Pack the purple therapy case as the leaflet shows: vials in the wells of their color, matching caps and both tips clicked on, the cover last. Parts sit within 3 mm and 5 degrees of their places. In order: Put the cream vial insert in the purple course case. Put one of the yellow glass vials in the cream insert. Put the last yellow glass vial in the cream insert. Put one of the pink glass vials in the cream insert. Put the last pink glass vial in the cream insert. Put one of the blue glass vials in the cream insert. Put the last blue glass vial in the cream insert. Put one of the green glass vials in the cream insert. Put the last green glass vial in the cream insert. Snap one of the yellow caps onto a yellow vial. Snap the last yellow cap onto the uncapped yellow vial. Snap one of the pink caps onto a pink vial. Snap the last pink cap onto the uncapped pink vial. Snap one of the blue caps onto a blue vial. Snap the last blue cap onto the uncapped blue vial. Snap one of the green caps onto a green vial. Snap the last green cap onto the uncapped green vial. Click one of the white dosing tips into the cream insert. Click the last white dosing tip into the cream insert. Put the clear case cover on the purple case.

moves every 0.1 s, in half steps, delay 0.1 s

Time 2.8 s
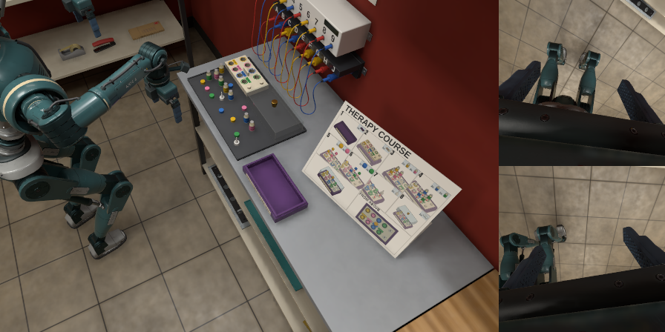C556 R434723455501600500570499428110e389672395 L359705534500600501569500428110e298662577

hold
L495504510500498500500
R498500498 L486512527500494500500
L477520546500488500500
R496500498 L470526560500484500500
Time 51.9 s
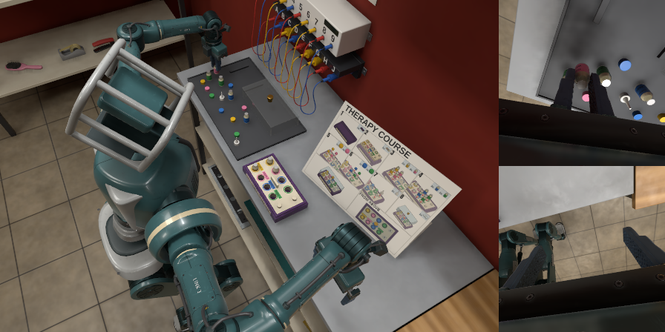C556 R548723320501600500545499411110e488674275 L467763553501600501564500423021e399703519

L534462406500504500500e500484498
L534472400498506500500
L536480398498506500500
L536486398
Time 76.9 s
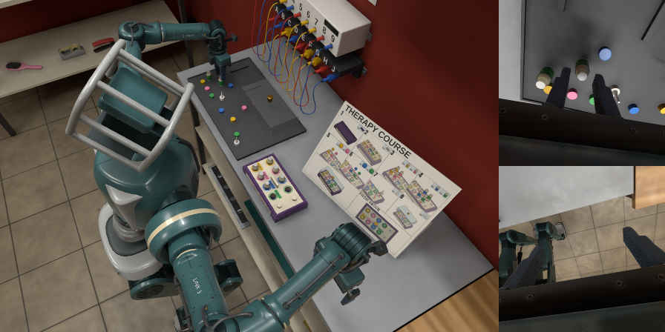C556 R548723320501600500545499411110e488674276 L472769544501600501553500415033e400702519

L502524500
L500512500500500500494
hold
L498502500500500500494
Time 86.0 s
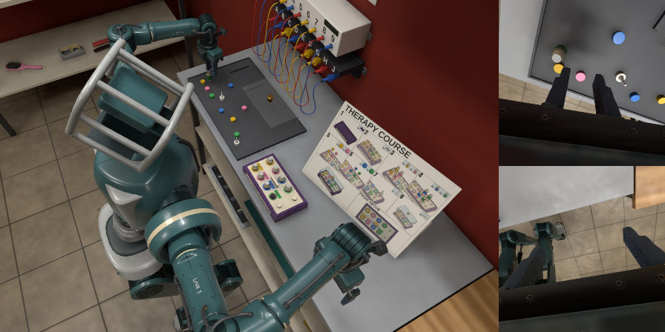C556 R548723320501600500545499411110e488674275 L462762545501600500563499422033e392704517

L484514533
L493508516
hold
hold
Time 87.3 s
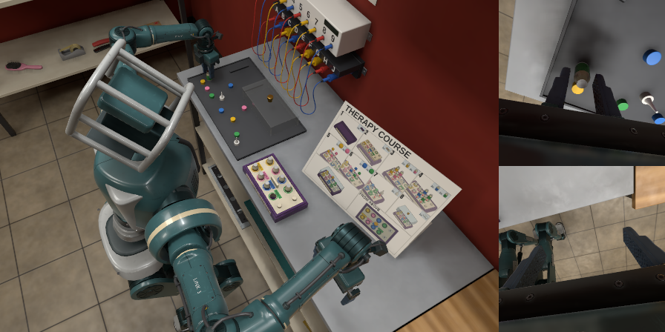C556 R548723320501600500545499411110e488674275 L459773553501600501564500423033e392706517

hold
L500500500500500500494
L498500500500500500494
L500500500500500500494
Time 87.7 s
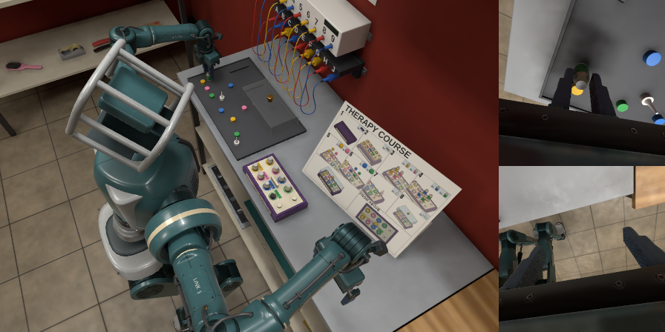C556 R548723320501600500545499411110e488674275 L459773553501600501564500423022e392706517

hold
L500500500500500500494
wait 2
L502484496
L505468490
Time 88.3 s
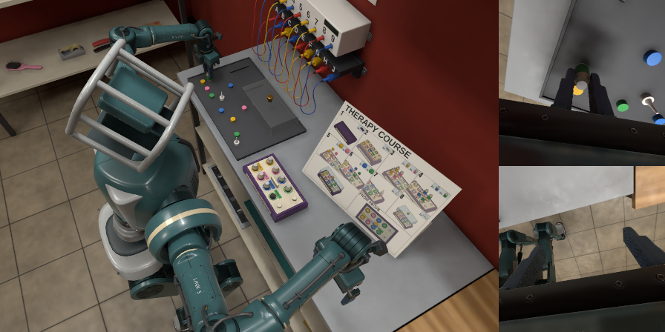C556 R548723320501600500545499411110e488674275 L459773553501600501564500423020e392706517

L512454473500502500500
L519450453500504500500
L530452428500504500500
L537456412500504500500
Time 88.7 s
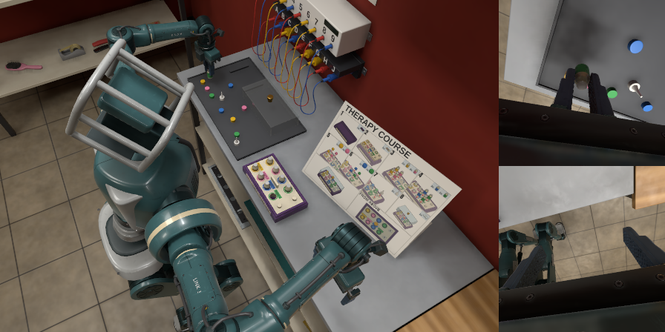C556 R548723320501600500545499411110e488674275 L461765547501600501563500422020e391705517

L542462403498504500500
L544470401498504500500
L544478399498504500500
L542480397500504500500e540476506
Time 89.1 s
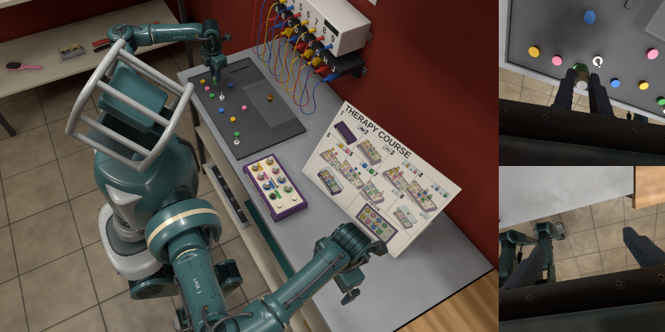C556 R548723320501600500545499411110e488674275 L469757527501600501561500421020e393703518

L542482397500504500500e546470505
L544484397498504500500e556464503
L544490397498504500500
L544490397498504500500
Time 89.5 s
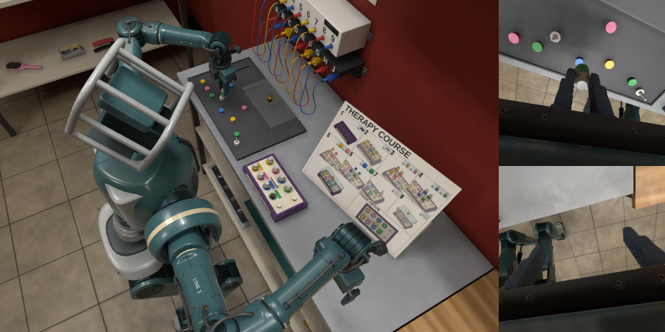C556 R548723320501600499545499411110e488674275 L478753505501600501558501419020e403697519

L544492395498504498500
L544494397500504498500
L546496395500504500500e589468483
L544496397498504500500e594466472
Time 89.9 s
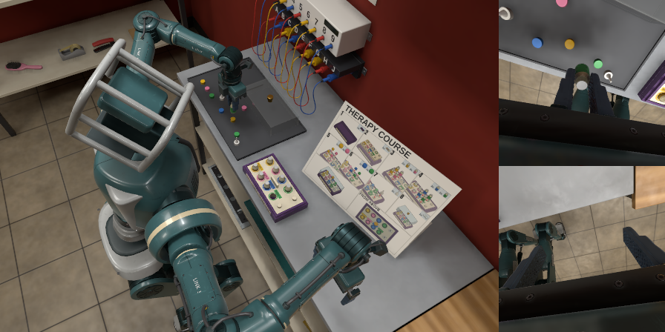C556 R548723320501600499545499411110e488674275 L487752483501600501556501417020e419691517

L544498397498504500500e594470466
L544500397e594478460
L544502395500504500500e595482452
L546502397500504498500e593484444
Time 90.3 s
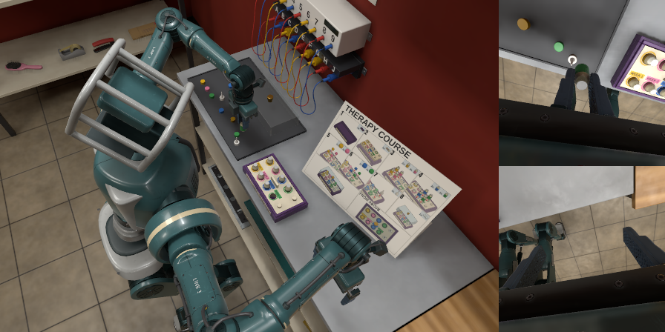C556 R548723320501600499545499411110e488674275 L496751461500600501554501416020e440684510

L544504397500504498500e588488438
L544506397498504500500e584494433
L544510397498504500500e580500427
L544510397500504498500e575504421
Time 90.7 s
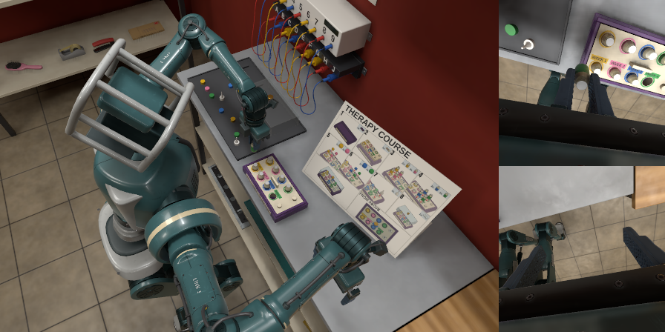C556 R548723320501600499545499411110e488674275 L505752439500600501552501414020e460682497

L544514397500504498500e571508416
L542518401498504500500e563514416
L537520414498504500500
L530518428500504498500
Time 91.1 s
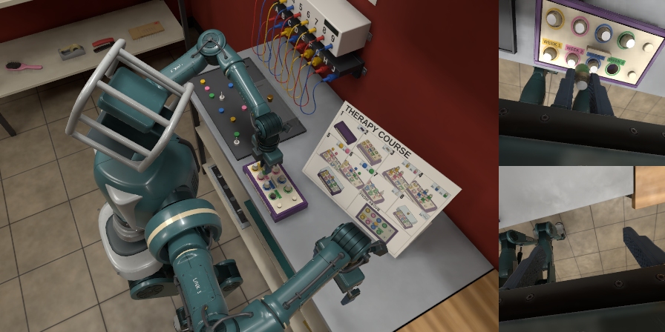C556 R548723320501600499545499411110e488674275 L514755418500600501549501413020e475683479

L523516449500504498500
L516514467
L507508484
hold
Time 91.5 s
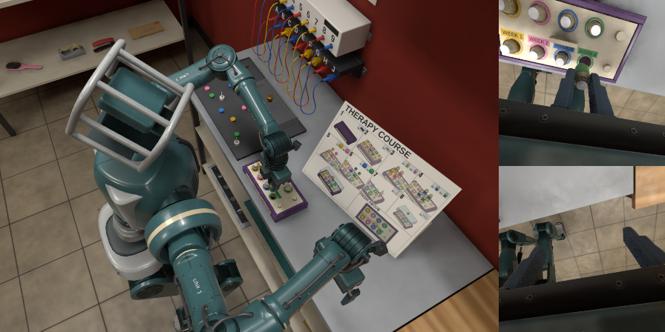C556 R548723320501600499545499411110e488674276 L519759406500600501547501412020e481687468

L500500500
hold
L500502502
L500514502
L500528500
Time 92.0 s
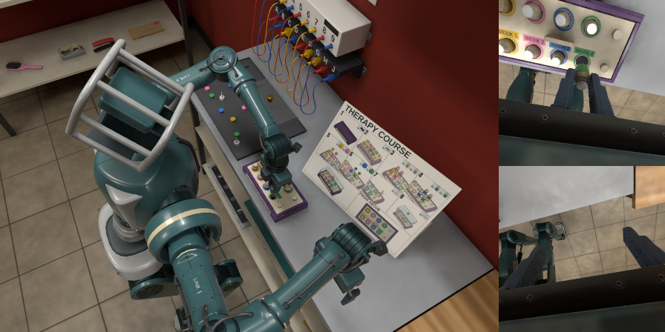C556 R548723320501600500545499411110e488674275 L519760405501600501547501412020e482687468

L500532498
L500528498
L500524500
L500522500
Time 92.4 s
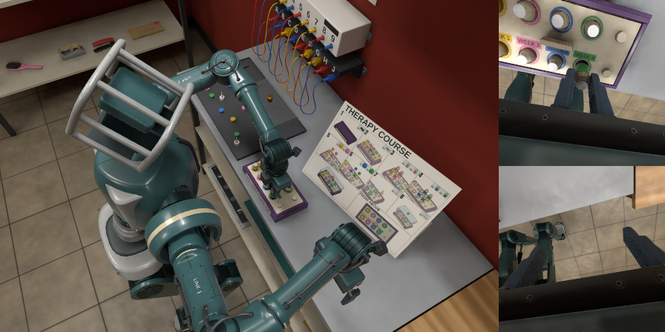C556 R548723320501600500545499411110e488674275 L519765405500600501547501412020e483690467

L502524500
L500526500
L500520500
L500514500500502500513
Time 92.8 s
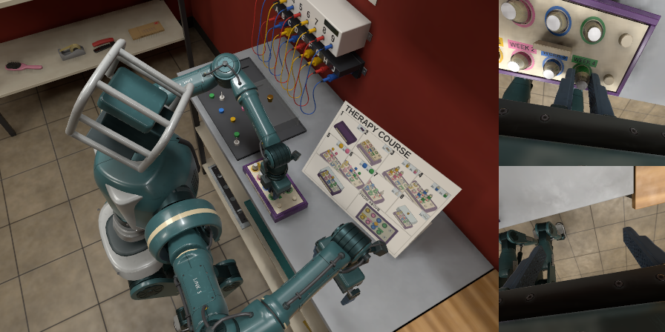C556 R548723320501600500545499411110e488674275 L520771405500600501547501412020e483693467

hold
L500502500500500500500
hold
hold
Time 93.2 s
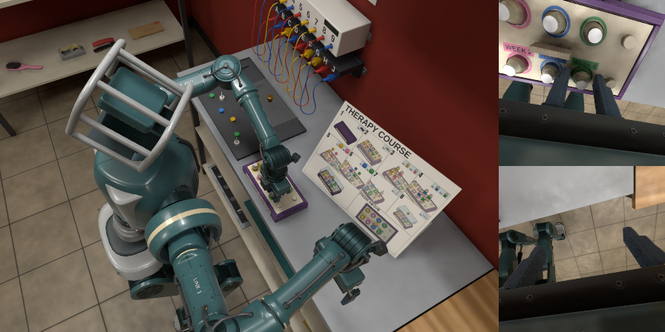C556 R548723320501600500545499411110e488674275 L520772405500600501546501411033e484694467

hold
L500484500
L500466502
L497448510
L489440523
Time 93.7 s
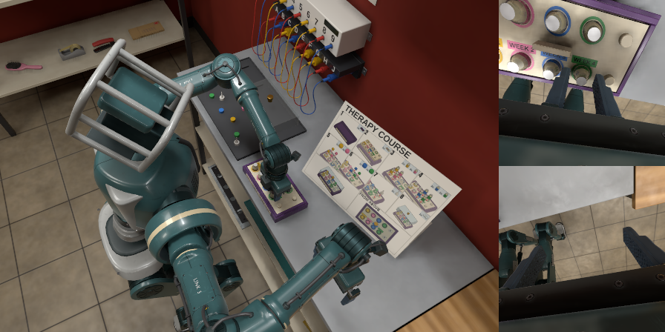C556 R548723320501600500545499411110e488674275 L520769405501600501547500412033e483692467

L477452553e467460550
L467470586
L460484603
L458492605
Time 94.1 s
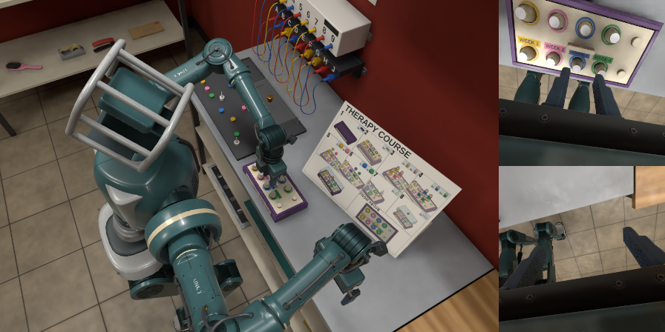C556 R548723320501600500545499411110e488674275 L515759416501600501547500411033e477685478

L458496603
L458498603
L458500605e420500573
L458504605e416502567
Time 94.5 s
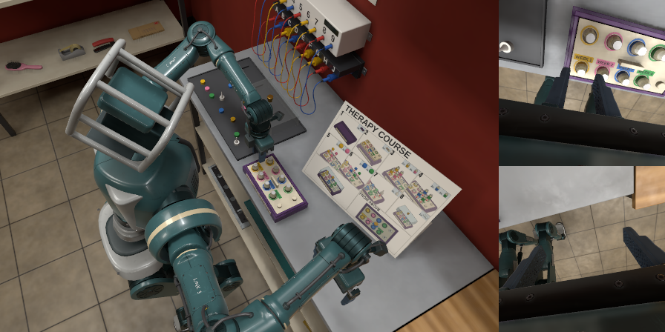C556 R548723320501600500545499411110e488674275 L507758438501600501547500411033e462685496

L458504603e414508561
L458506603e411516556
L458510605e409518548
L458512605
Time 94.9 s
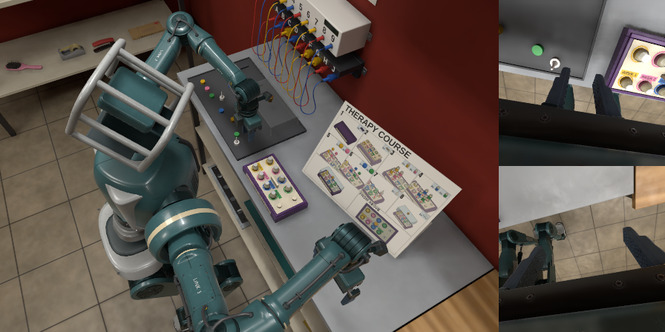C556 R548723320501600500545499411110e488674275 L498759460501600500547500411033e443687510

L458512603
L460516599
L465518588
L472518572
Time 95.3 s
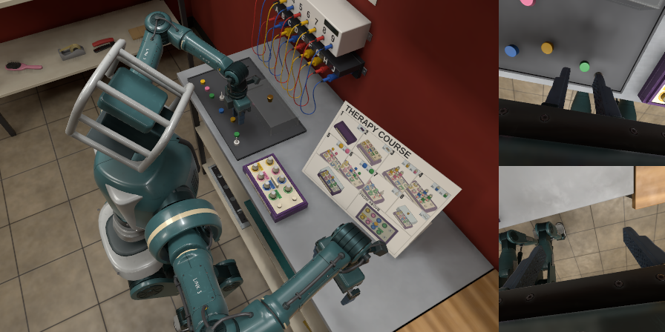C556 R548723320501600500545499411110e488674275 L489761481501600500546500411033e424692517

L479516553e460512506
L486514535e474504504
L495508518
hold
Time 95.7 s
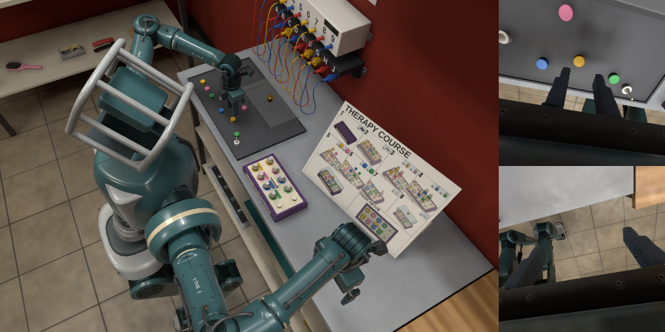C556 R548723320501600500545499411110e488674275 L485765493501600500546500411033e415696519

L500500500
L500500500500498500500
hold
hold
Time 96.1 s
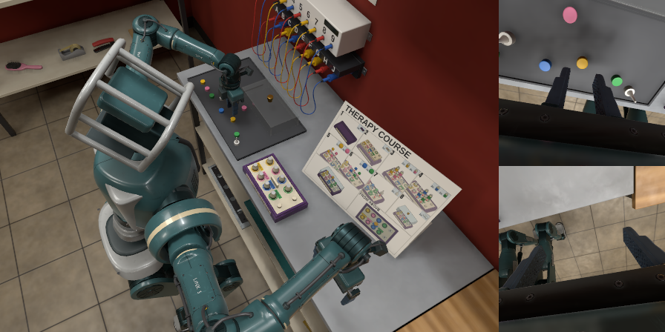C556 R548723320501600500545499411110e488674275 L484765494501600500547500412033e414696519

L500516498
L500532498
L500546500
L500552500
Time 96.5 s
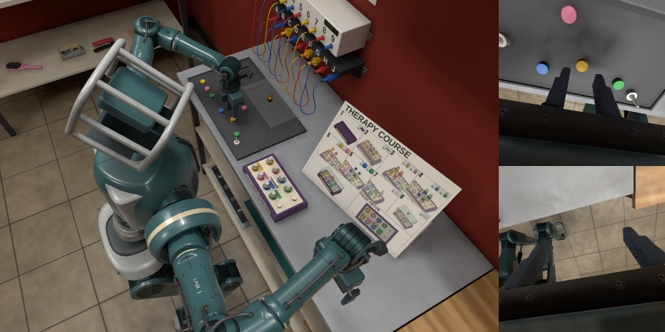C556 R548723320501600500545499411110e488674275 L485770494501600500547500412033e415697519

L500546500
L500534500500500500479
L500518500
L500508500
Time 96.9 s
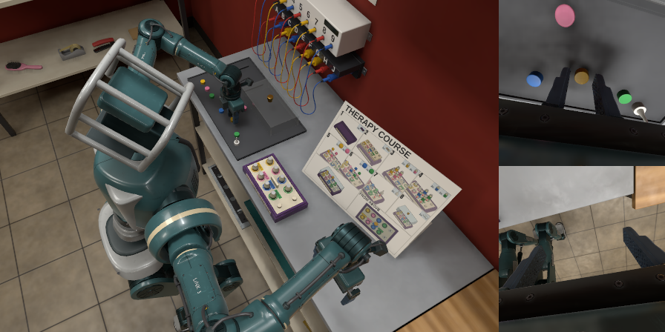C556 R548723320501600500545499411110e488674275 L485778494500600500547500412028e417700519

L500502500
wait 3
L500502500500500500504
hold
hold
L502486498500500500490
L505470492
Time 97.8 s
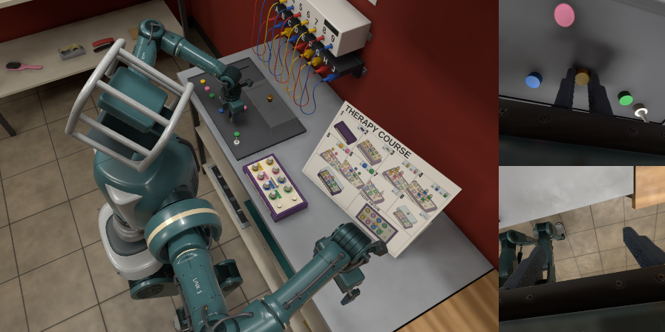C556 R548723320501600500545499411110e488674275 L485778494500600500547500412019e417700519

L515454477e516478495
L526448458e532468492
L540446437
L549454421
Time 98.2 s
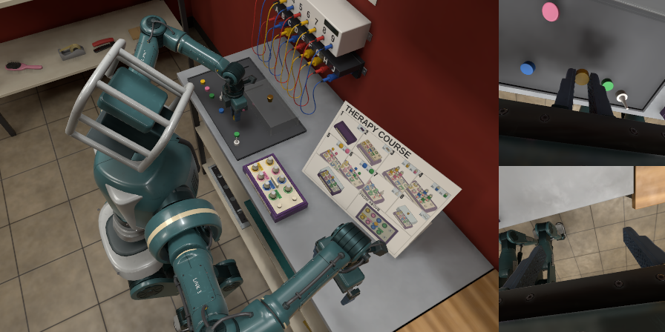C556 R548723320501600500545499411110e488674275 L488769488501600501547500412019e420696518

L557464410
L558474406
L558480406e592476458
L558486406e591478450
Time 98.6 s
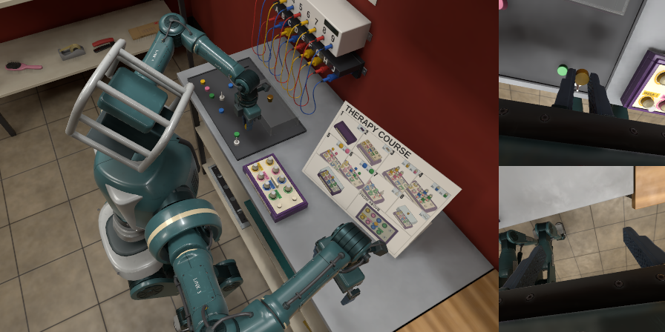C556 R548723320501600499545499411110e488674276 L500762469500600501547501412019e438691513

L560494404500502498500e591486444
L558500406e587496441
L551504419e573502443
L542506433e557504450
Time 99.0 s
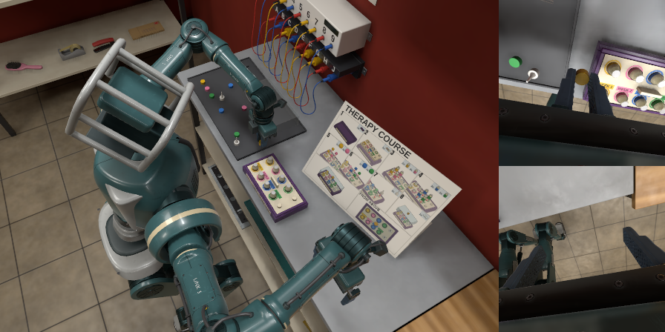C556 R548723320501600499545499411110e488674275 L512761449500600501546501411019e457687501

L531510452
L520510467
L511508483
hold
